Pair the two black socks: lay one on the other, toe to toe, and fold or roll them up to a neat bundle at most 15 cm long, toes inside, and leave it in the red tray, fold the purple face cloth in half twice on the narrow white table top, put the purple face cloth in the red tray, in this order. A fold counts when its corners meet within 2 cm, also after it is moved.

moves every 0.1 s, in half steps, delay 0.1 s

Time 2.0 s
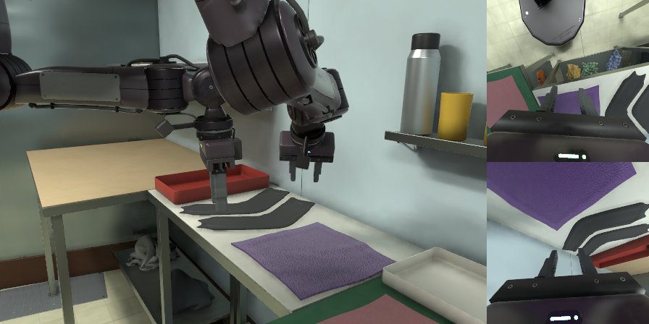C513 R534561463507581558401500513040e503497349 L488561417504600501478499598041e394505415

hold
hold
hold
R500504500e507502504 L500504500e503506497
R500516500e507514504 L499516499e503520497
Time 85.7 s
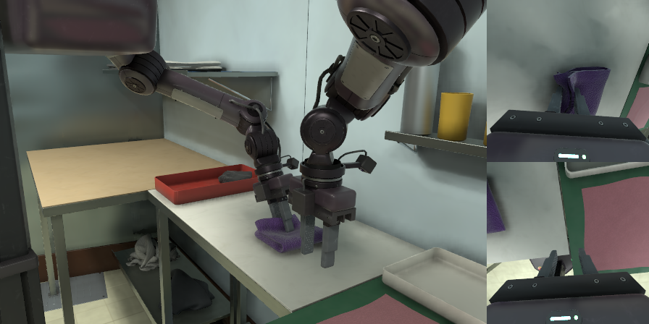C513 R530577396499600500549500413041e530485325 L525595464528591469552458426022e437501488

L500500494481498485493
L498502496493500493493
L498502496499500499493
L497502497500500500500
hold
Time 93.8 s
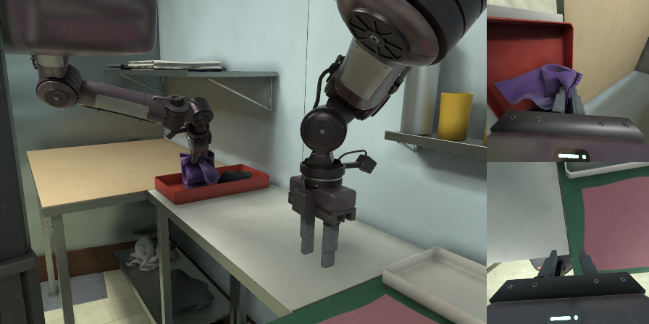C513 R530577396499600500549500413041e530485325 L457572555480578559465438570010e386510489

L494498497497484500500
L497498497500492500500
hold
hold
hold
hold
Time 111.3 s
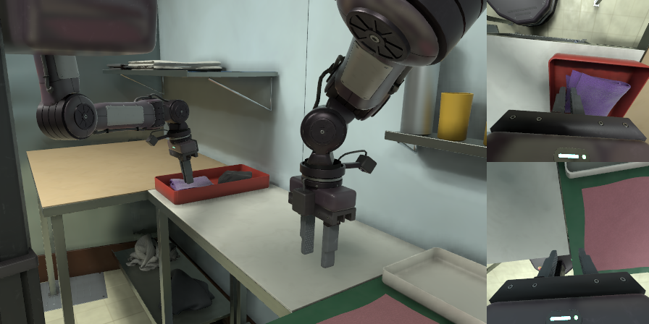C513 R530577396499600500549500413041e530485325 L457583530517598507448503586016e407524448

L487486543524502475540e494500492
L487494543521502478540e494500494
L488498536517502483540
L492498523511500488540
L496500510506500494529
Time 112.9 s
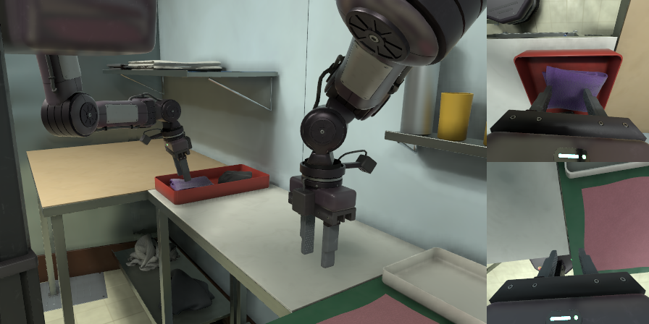C513 R530577396499600500549500413041e530485325 L452584541517598509458499591054e406523456

hold
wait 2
L499500499
hold
hold
L496510499
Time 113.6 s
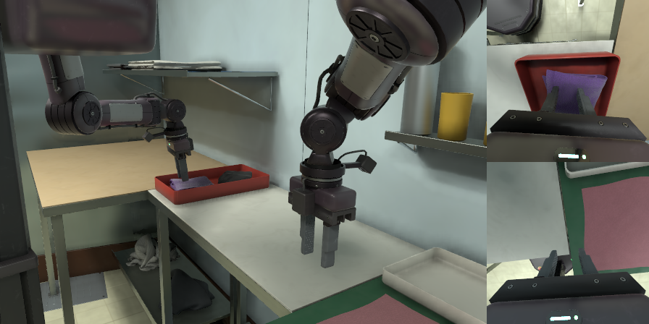C513 R530577396499600500549500413041e530485325 L451584541511599505459499591036e406523459

L493524496
L493532496
L496530499
L499524499
L499514499
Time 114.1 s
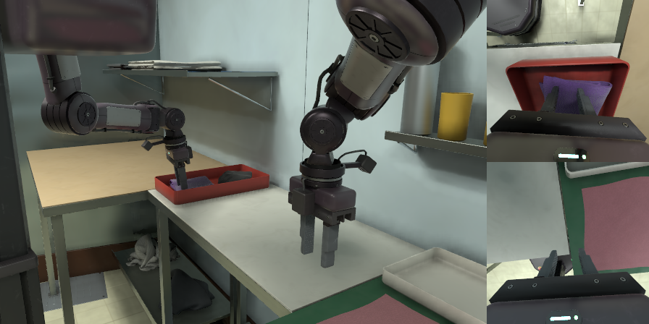C513 R530577396499600500549500413041e530485325 L451591540511599505459500591036e403523460

L499506499
L499504499
hold
L499504499499500499490
L499502499499500499490
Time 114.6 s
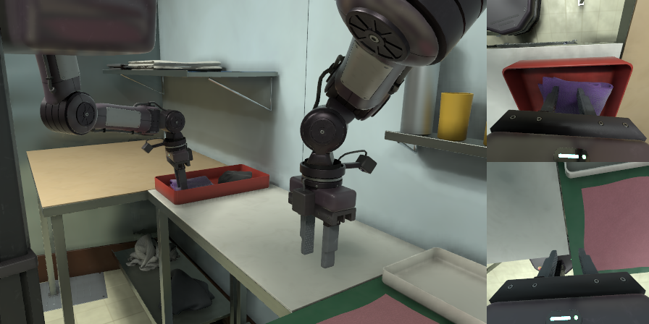C513 R530577395499600500549500413041e530485325 L451592540511599506459499591036e403523460

L499502499500500500490
hold
L497504500500500500490
L497502500500500500490
L499502499500500500490
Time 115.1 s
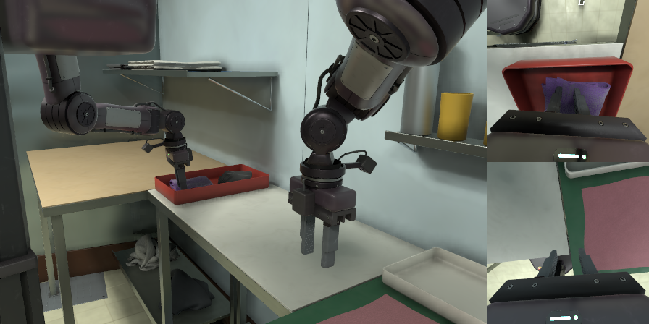C513 R530577395499600500549500413041e530485325 L451592540511599506459499591018e403523460

L497504497497500500491
L499504499497500500493
L499502499500500500500
hold
hold
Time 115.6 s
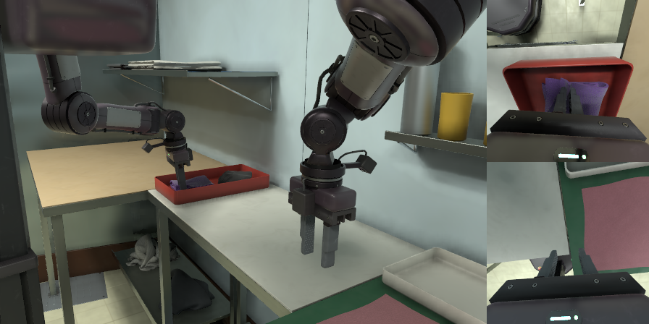C513 R530577396499600500549500413041e530485325 L451592540511599505459500591006e403523460

hold
L497502500500500500490
hold
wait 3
L498488496504502501500
L501468490510506501500
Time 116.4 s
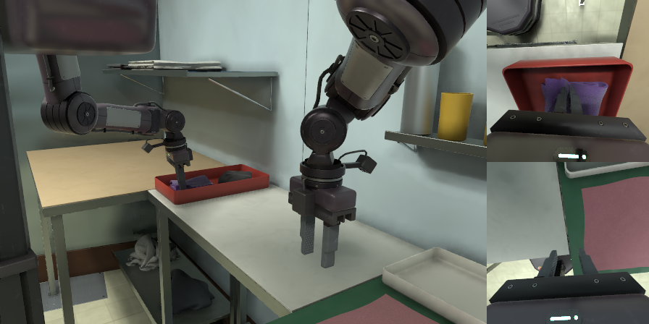C513 R530577395499600500549500413041e530485325 L451592540511599505459500591005e403523460

L504444482518508501500
L508424474526510502500
L515418467528512502500
L520420461528512502500
L525422457526514502500
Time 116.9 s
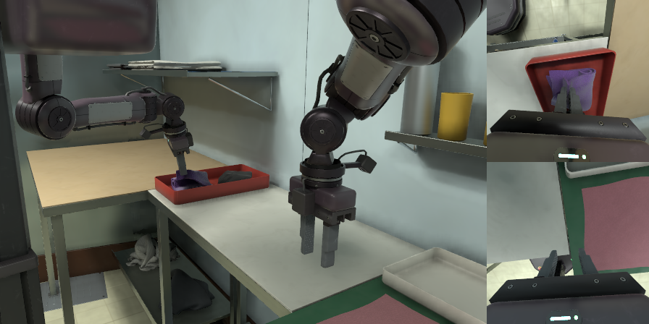C513 R530576396499600500549500413041e530485325 L453576535510597523466481592005e392523452

L526426456521518501500
L530428454517520500500
L532430453517522500500
L533430451516522501500
L534432450514522500500
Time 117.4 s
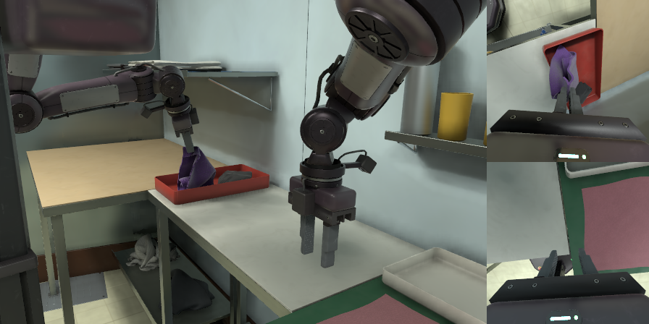C513 R530577396499600500549500413041e530485325 L461556522515590541482462591005e375519456

L537434450514524500500
L540438450516522501500
L546440450514522500500
L548444449513524498500
L553446448508524494500
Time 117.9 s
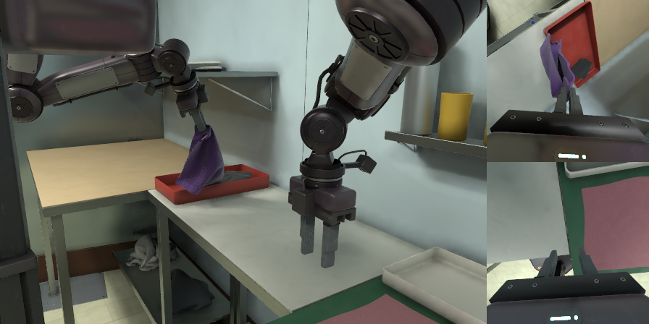C513 R530577396499600500549500413041e530485325 L472538508524584549502449586005e373515469

L555450448503524489500
L557454446501524487500
L557456446501524487500
L561460448500524489500
L564464448500524489500
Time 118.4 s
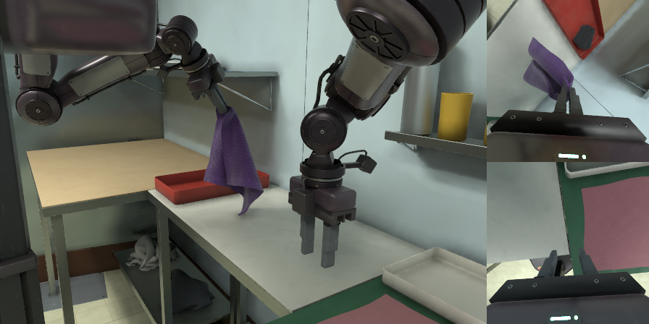C513 R530577395499600500549500413041e530485325 L488524494542579545516444582005e384518471

L564464448501524487500
L564466448501526487500
L564468448500526489500
L564470448500524489500
L565472446501524487500
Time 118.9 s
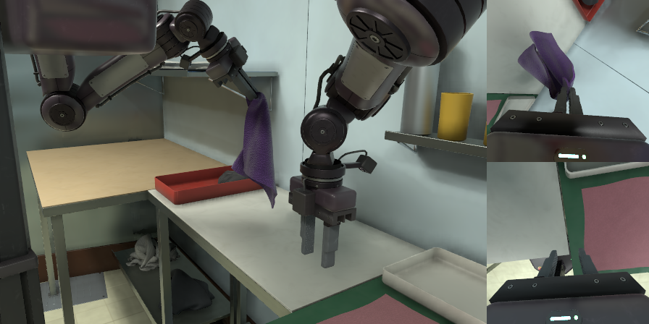C513 R530577396499600500549500413041e530485325 L507515479560573533528442576005e399521469

L565472449501524487500
L561476453500522489500
L556480456498520490500
L539484468500516492500
L521488481501510496500
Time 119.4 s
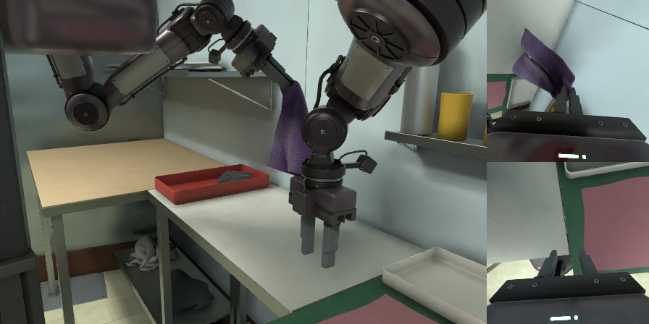C513 R530577396499600500549500413041e530485325 L526508465573566519538438569005e412520468

L507494493500504497500
L499498499
hold
hold
hold
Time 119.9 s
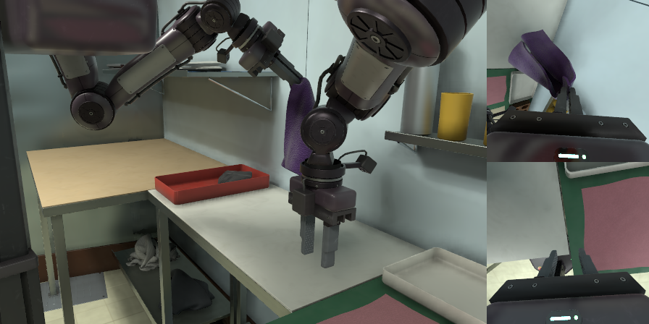C513 R530577396499600500549500413041e530485325 L529507463575564516539437567005e414520468

hold
hold
hold
hold
hold
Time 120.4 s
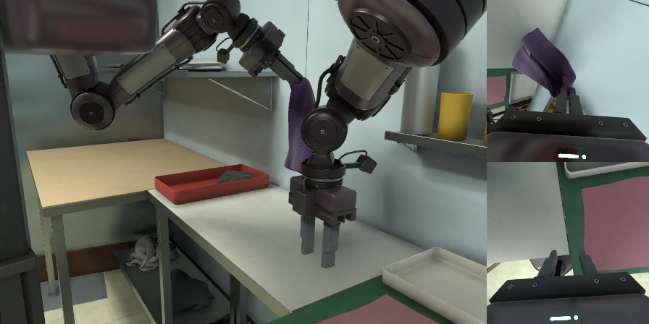C513 R530577395499600500548500413041e530485325 L529507463575564516539437567005e414520468

hold
hold
hold
hold
hold
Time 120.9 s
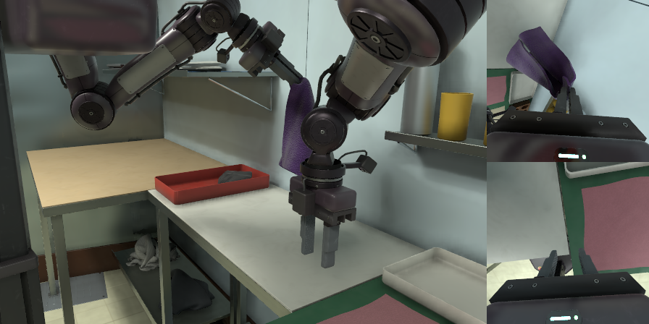C513 R530577395499600500549500413041e530485325 L529507463575564516539437567005e414520468

hold
hold
hold
hold
hold
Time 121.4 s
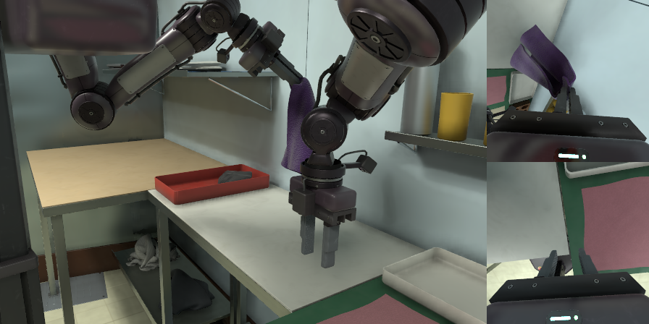C513 R530577395499600500549500413041e530485325 L529507463575564516539437567005e414520468

hold
hold
hold
hold
hold
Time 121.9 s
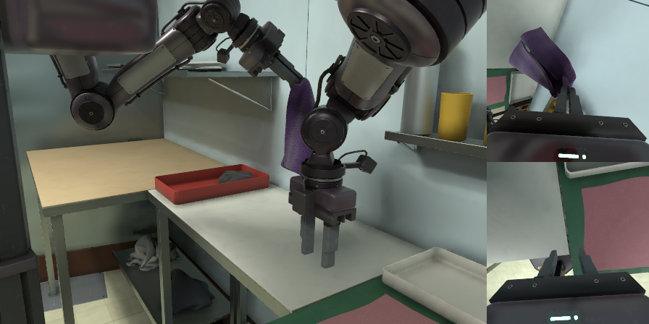C513 R530577395499600500549500413041e530485325 L529507463575564516539437567005e414520468

hold
hold
hold
hold
hold
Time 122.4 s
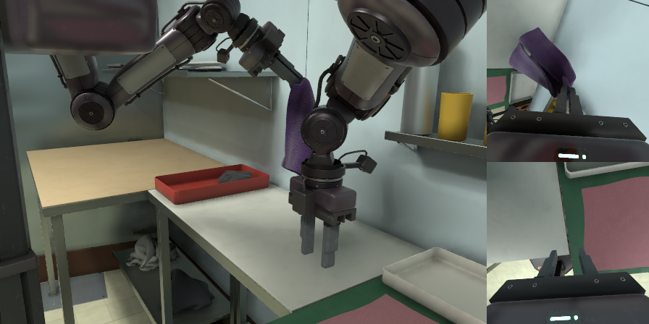C513 R530577395499600500549500413041e530485325 L529507463575564516539437567005e414520468

hold
hold
hold
hold
hold
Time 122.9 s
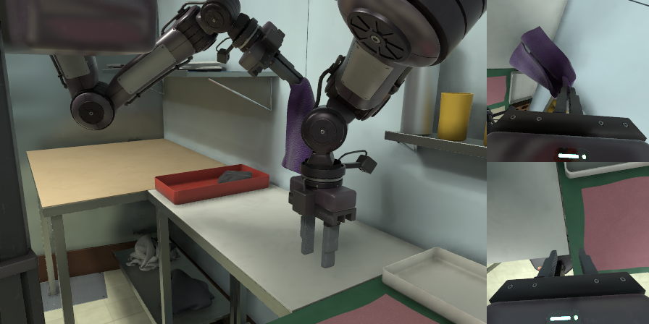C513 R530577395499600500549500413041e530485325 L529507463575564516539437567005e414520468

hold
hold
hold
hold
hold
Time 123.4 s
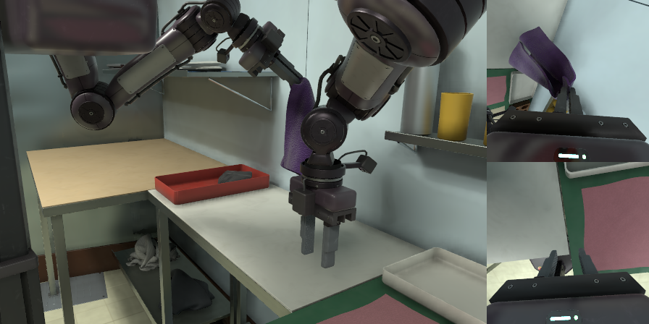C513 R530577395499600500549500413041e530485325 L529507463575564516539437567005e414520468

hold
hold
hold
hold
hold
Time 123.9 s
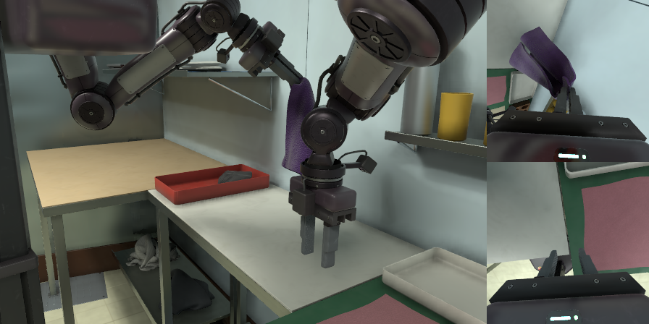C513 R530577395499600500549500413041e530485325 L529507463575564516539437567005e414520468

hold
hold
hold
hold
hold
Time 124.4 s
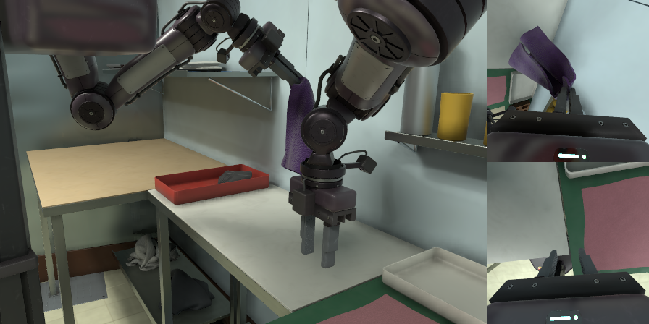C513 R530577395499600500549500413041e530485325 L529507463575564516539437567005e414520468

hold
hold
hold
hold
hold
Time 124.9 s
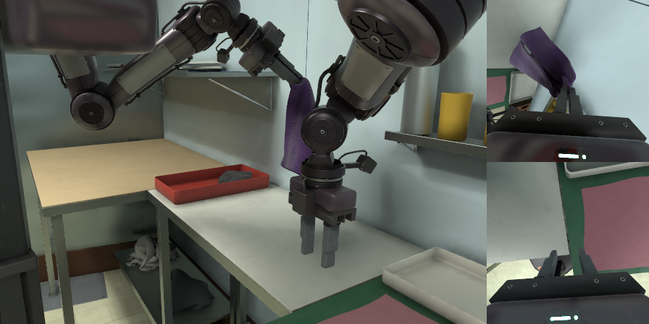C513 R530577395499600500549500413041e530485325 L529507463575564516539437567005e414520468

hold
hold
hold
hold
hold
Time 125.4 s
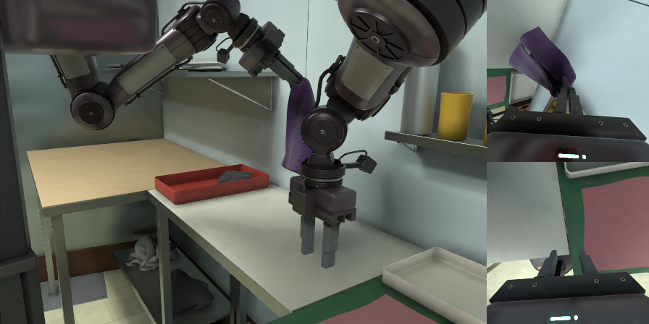C513 R530577395499600500549500413041e530485325 L529507463575564516539437567005e414520468

hold
hold
hold
hold
hold
hold
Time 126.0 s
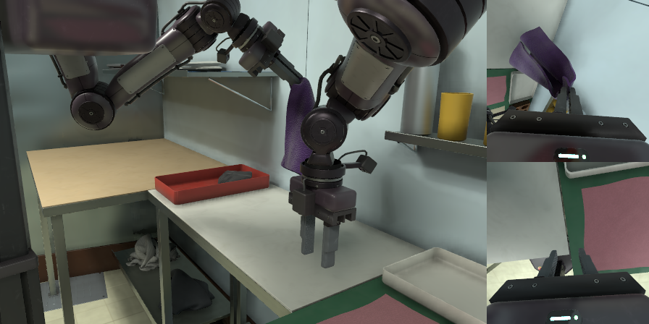C513 R530577395499600500549500413041e530485325 L529507463575564516539437567005e414520468

hold
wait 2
R499490504500504503500 L496498499506506500500
R502478510500510508500 L491500497510514498500
R505466518502518516500e516492515 L489500497517520497500
R508456527503524523500e526480519 L486500495523526497500
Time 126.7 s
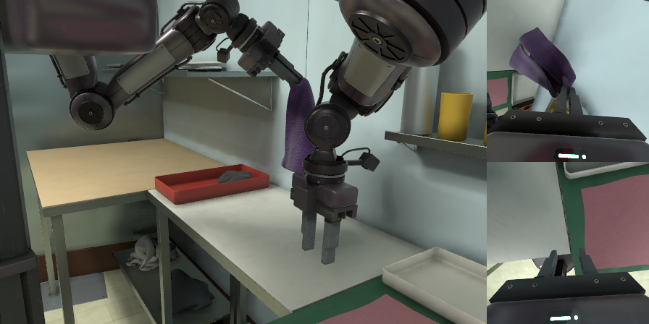C513 R530574396496600500545502411041e531485325 L528507462576563515542435563005e413520468

R509452531503526525500e529476525 L484500493525530497500
R509454534502528527500e527478526 L484502493525530497500
R509456534502528527500e525480526 L484502493524530495500
R509456537503526525500e523480525 L484500493524530495500
R507458539503526525500e522482526 L484500493525530497500
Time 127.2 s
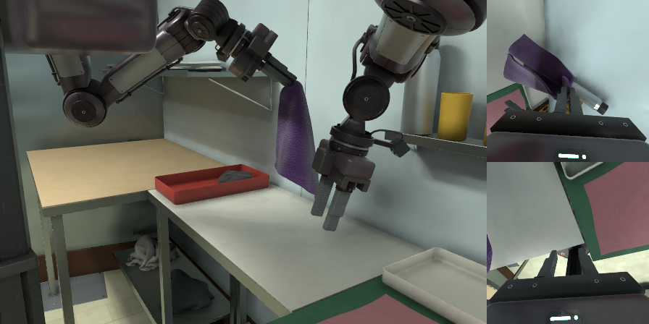C513 R533562405473596507519512403041e538479331 L525508461581558508553422533005e407518475

R508460541502528524500e520482528 L484500493525530497500
R508462544503528525500e519484526 L484500496525530497500
R507464545503526525500e518486528 L484502496525530497500
R507466545503526525500e518484528 L484502493524530495500
R505468547503528525500e515484525 L484500493524532495500
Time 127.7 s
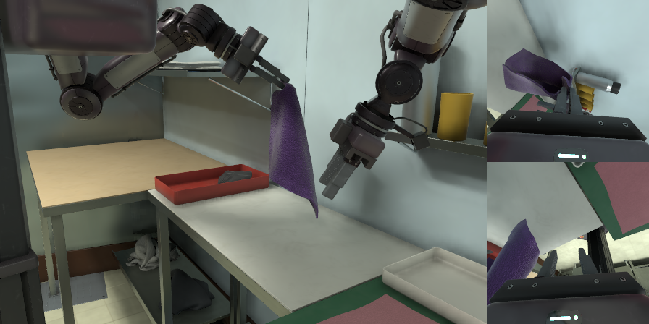C513 R536552417454587519490516402041e543473337 L522508460584555498555416498005e401515483

R502470547503528525500e513488524 L480500492524532498500
R501472548503526525500e509500525 L476502491520534500500
R500474552503526525500e505508524 L471504489517534502500
R496478554503528525500 L471504489517534505500
R491484553502528524500 L470504488517536505500
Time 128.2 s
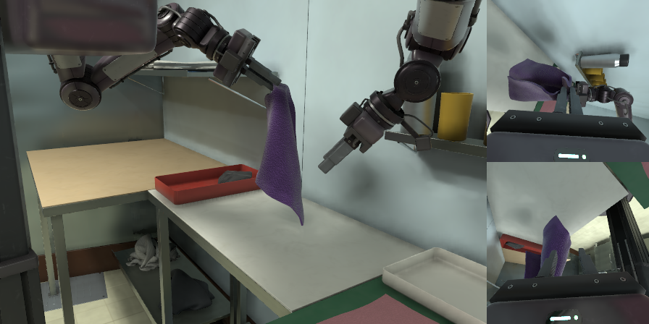C513 R538544431441572535461513409041e546471343 L517509457581556483547420464005e398510491

R488492553502526524500 L470504488514536505500
R481500549503524525500 L471502486514534505500
R478506540503524523500 L474502489513530504500e511470532
R481508526502518516500 L480502492509522503500e504470531
R486506514502510507500 L487500496507514501500e503478523
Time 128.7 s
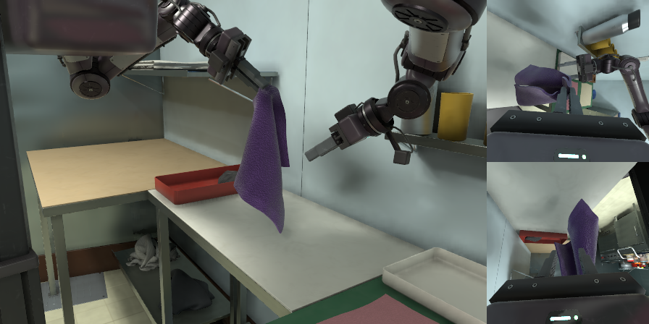C513 R535543445436557552438502422041e544478345 L510510454570563466536429440005e400503499

R492502506 Le503488511
R494500500500502500500 L496498499
hold
hold
hold
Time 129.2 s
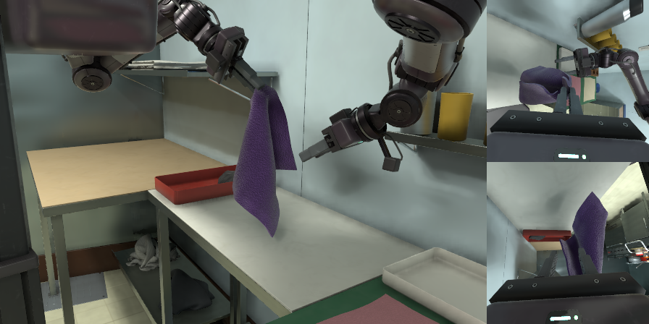C513 R533544446437554555434500425041e543480345 L508510453567565464532431436005e400500502

hold
hold
hold
hold
hold
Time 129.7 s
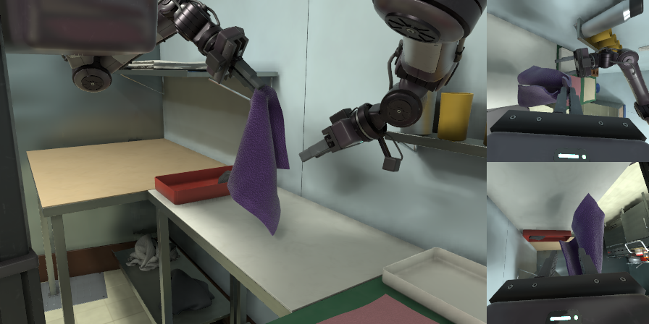C513 R533544446437554555434500425041e543480344 L508510453567565464532431436005e400500502

hold
hold
hold
hold
hold
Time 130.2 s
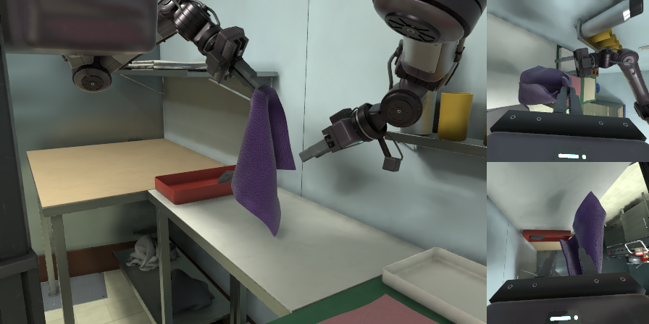C513 R533544446437554555434500425041e543480344 L508510453567565464532431436005e400500502

hold
hold
hold
hold
hold
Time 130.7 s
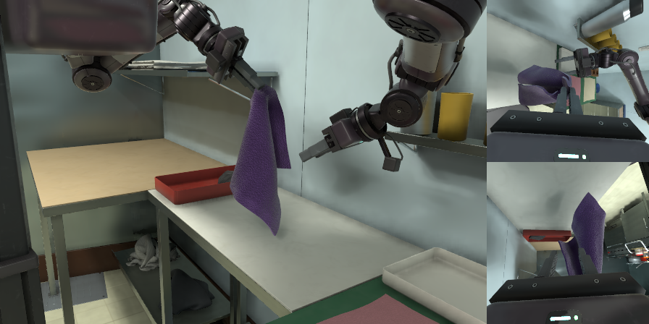C513 R533544446437554555434500425041e543480344 L508510453567565464532431436005e400500502

hold
hold
hold
hold
hold
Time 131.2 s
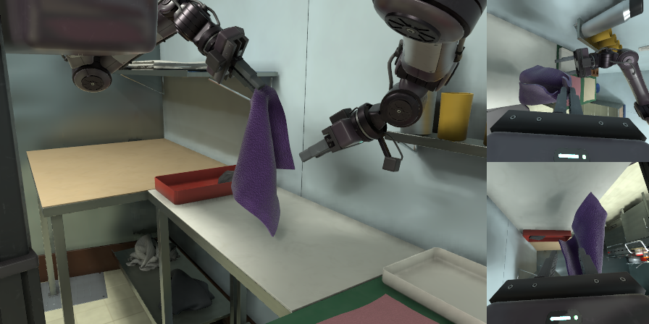C513 R533544446437554555434500425041e543480344 L508510453567565464532431436005e400500502

hold
hold
hold
hold
hold
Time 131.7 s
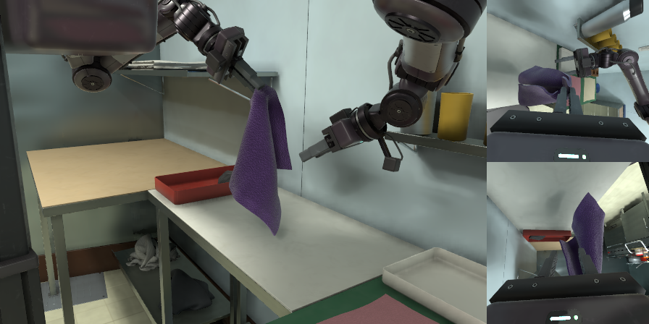C513 R533544446437554555434500425041e543480344 L508510453567565464532431436005e400500502

hold
hold
hold
hold
hold
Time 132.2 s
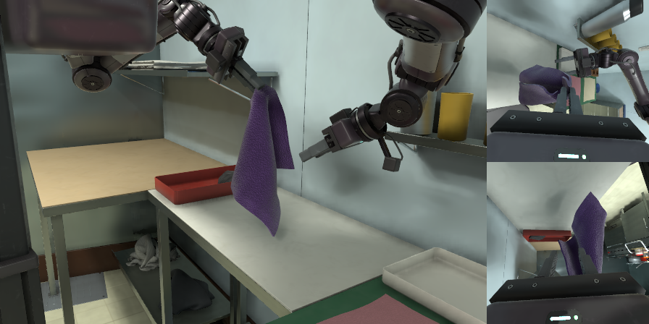C513 R533544446437554555434500425041e543480344 L508510453567565464532431436005e400500502

R497500500500500500494
R494502506500498500500
R490504513
R484508523501496501500
R479514530501494501500
R477516533500492500500
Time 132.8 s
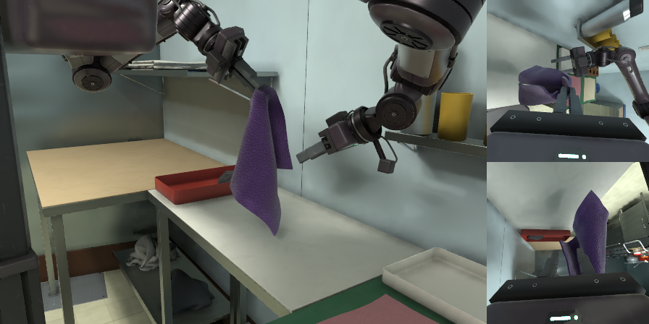C513 R531546450435553554436500423035e543481348 L508510453567565464532431436005e400500502

R475518532500492500500
R474518530
R472518529500498500500
R472516523
R475516520
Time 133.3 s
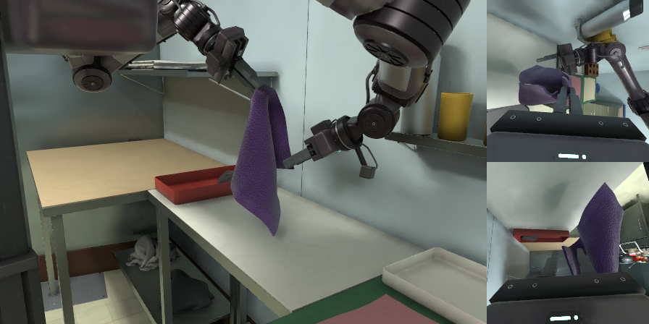C513 R525551459432553551440500420035e542485359 L508510453567565464532431436005e400500502

R482512513
R487506507
R493502502
hold
hold
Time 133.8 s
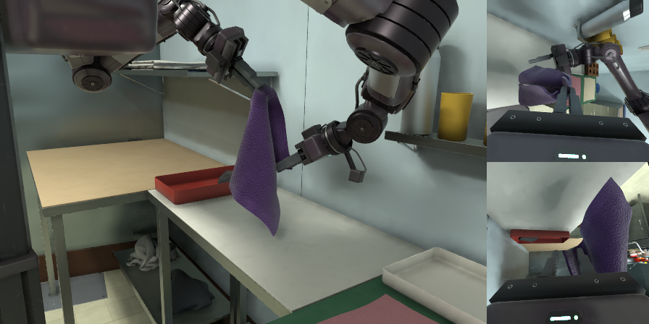C513 R521554462432553551440500420035e541488361 L508510453567565464532431436005e400500502

R499500499500500500464
hold
hold
hold
hold
hold
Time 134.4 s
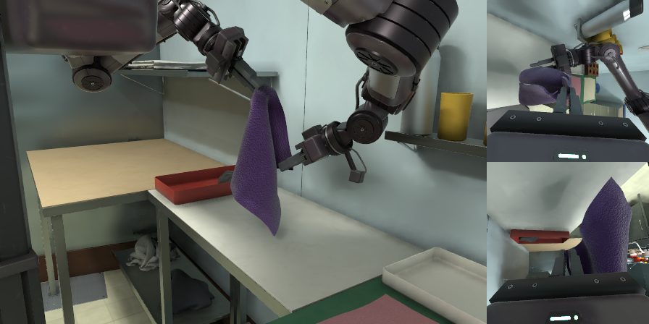C513 R521554462432553551440500420004e541488362 L508510453567565464532431436005e400500502

hold
hold
hold
hold
hold
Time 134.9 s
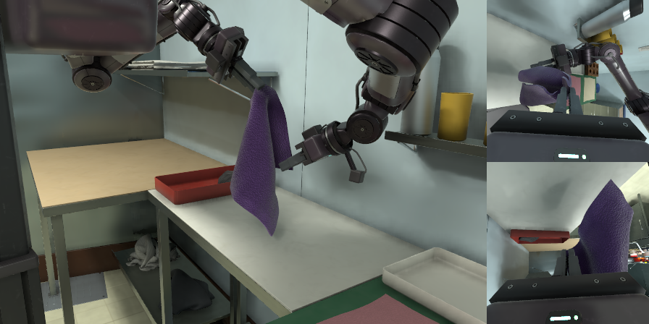C513 R521554462432553551440499420003e541488362 L508510453567565464532431436005e400500502

hold
hold
hold
hold
hold
R500494489498502496500 L493502499503500500500
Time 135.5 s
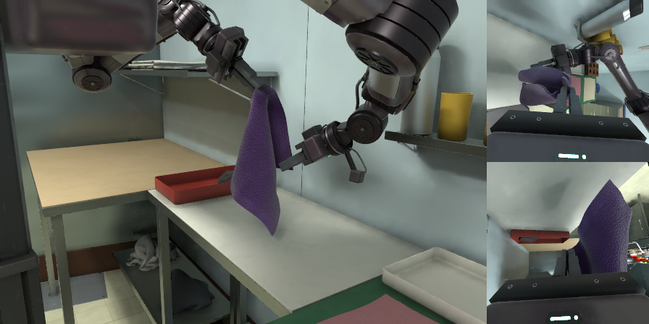C513 R521554462432553551440499420003e541488361 L508510453567565464532431436005e400500502

R502488477496504493500 L489506497
R506480462493508493500 L483510495506500500500
R507476449490512490500 L480516492508500500500
R506474442487512488500 L480520492508500500500
R503472442486512489500 L479520493510500498500
